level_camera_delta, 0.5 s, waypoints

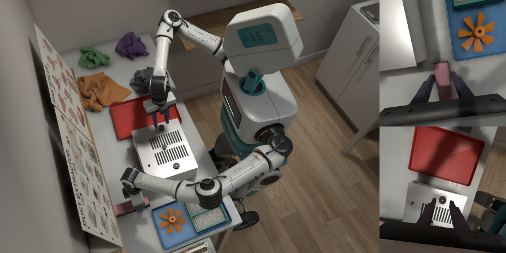R -92 1214 817, 0 100 0, 89 0 45, 43. L -181 1356 495, 0 100 0, 36 0 -93, 57. Base. Camera 1386, 3 84 55, 100 -3 0

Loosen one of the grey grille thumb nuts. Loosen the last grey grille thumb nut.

R500500500 L500465500500500500500 B500500500
